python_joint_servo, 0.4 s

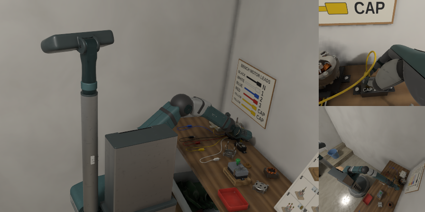R joints 83 49 75 5 56, 185 -762 51, 54 -35 -76, -57 -82 -2, 0, tips 17 36 124, 16 58 125, 7 45 63. Torso joints 510. Base. Camera -1005 475 943, 79 -46 -40, -48 -88 7
arm.servo_j([1.455, 0.848, 1.316, 0.081, 0.973])
arm.gripper.move(0.000)
arm.move_thumb(0.017, 0.036, 0.124)
arm.move_index(0.016, 0.058, 0.125)
arm.move_middle(0.007, 0.045, 0.063)
torso.move(0.510)
base.move(0.000, 0.000, 0.000)

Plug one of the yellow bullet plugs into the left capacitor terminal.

arm.servo_j([1.453, 0.862, 1.317, 0.073, 0.973])
arm.move_thumb(0.017, 0.055, 0.117)
arm.move_index(0.019, 0.040, 0.118)
